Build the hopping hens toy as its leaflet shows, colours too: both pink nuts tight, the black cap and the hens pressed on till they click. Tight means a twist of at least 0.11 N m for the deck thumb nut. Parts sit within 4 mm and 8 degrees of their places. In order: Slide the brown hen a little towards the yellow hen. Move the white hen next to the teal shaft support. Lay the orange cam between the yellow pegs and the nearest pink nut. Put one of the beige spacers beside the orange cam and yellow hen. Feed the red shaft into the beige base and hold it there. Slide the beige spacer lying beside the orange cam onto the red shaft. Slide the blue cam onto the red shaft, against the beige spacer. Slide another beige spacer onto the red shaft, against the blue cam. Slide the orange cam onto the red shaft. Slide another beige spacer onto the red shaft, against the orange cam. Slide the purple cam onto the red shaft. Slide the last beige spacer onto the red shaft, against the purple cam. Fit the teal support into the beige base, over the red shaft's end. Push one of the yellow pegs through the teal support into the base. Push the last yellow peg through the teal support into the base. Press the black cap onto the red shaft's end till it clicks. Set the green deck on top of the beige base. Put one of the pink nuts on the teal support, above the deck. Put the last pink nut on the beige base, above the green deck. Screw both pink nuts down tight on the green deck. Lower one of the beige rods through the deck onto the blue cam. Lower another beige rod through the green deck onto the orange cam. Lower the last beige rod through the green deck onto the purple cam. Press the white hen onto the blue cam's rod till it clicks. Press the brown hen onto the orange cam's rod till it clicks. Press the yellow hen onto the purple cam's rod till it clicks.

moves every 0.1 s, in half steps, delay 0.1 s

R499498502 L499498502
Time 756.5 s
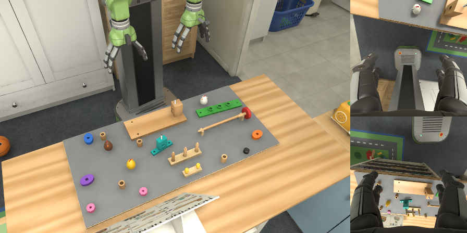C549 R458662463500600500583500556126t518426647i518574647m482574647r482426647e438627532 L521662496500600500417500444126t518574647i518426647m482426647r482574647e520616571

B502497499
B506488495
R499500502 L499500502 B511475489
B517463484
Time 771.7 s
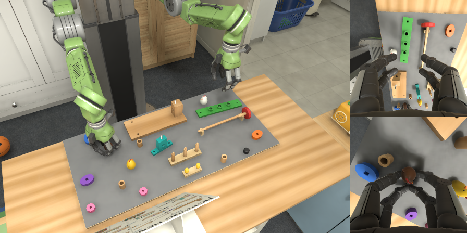C549 R442710394500600500593500463027t518479646i518522646m482506646r482494646e412629464 L551671446500600500544500410050t518533647i518467647m482467647r482533647e508624509

R508482484499500502500
R518470467500500504500
R521480461
R517502470501498503500
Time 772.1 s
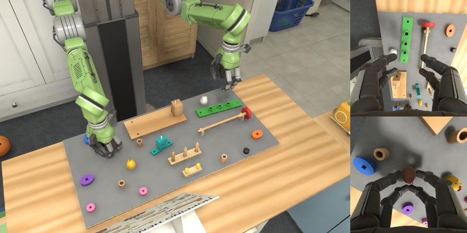C549 R444706390499600500593501463027t518479646i518522646m482506646r482494646e414628460 L551671446500600500544500410050t518533647i518467647m482467647r482533647e508624509

R510508483499498502500
R505502494
hold
hold
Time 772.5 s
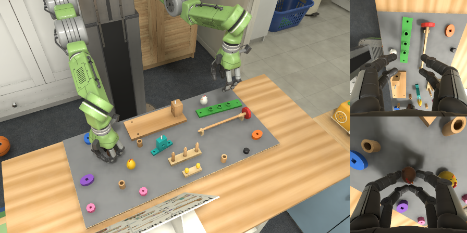C549 R446708386497600500593503464027t518479646i518522646m482506646r482494646e417627455 L551671446500600500544500410050t518533647i518467647m482467647r482533647e508624509

hold
hold
R500504500
R498508499
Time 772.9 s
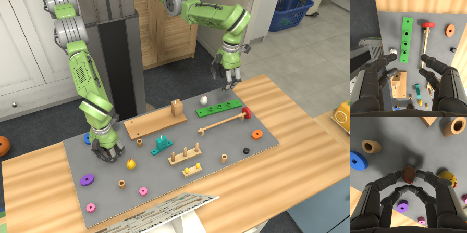C549 R446708386497600500593502464027t518479646i518522646m482506646r482494646e417627455 L551671446500600500544500410050t518533647i518467647m482467647r482533647e508624509

R497508501
R499506502
R499504502
R499502502
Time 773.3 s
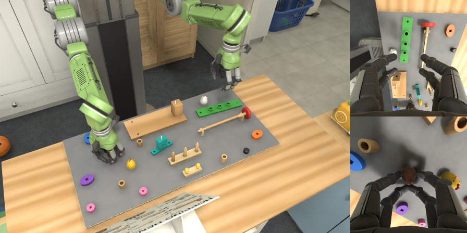C549 R446710386498600500593502463027t518479646i518522646m482506646r482494646e417628455 L551671446500600500544500410050t518533647i518467647m482467647r482533647e508624509

hold
hold
Rt500506499i500492498m500491497r500509497
Rt500502500i500497500m500497499r500503499
Rt500499500i500501500m500501500r500499500
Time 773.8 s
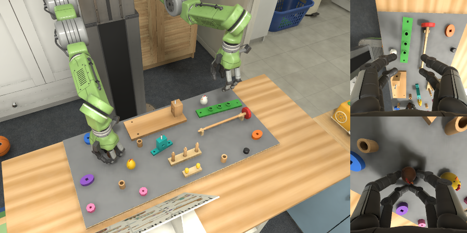C549 R446710386498600500593502463027t518479647i518522646m482506647r482494647e417628455 L551671446500600500544500410050t518533647i518467647m482467647r482533647e508624509

Ri500501500
Rt500498499i500502499m500502499r500498499
Rt500498500i500502500m500502500r500498500
Rt500494500i500506500m500507500r500493500
Rt500489500i500511500m500518500r500482500
Rt500492500i500508500m500520500r500480500
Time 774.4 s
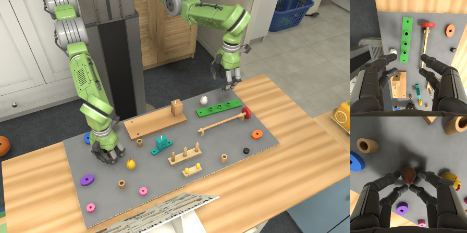C549 R446710386497600500593502463034t518475646i518525646m482510647r482490647e417628455 L551671446500600500544500410050t518533647i518467647m482467647r482533647e508624509

Rt500497500i500504500
Rt500502500i500499500
Rt500503500i500497500
Ri500497500
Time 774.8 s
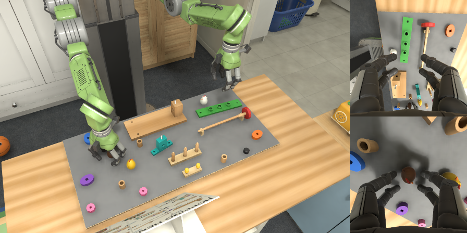C549 R446710386497600500593502463049t518468646i518533646m482529647r482472647e417628455 L551671446500600500544500410050t518533647i518467647m482467647r482533647e508624509

hold
hold
R499484502 L493508510502488496500t500497500i500503500m500503500r500497500
R499464502 L487518518503474495500t500495499i500507499m500507499r500493499
R498440504 L481528526503462493500t500485496i500521494m500521494r500479494
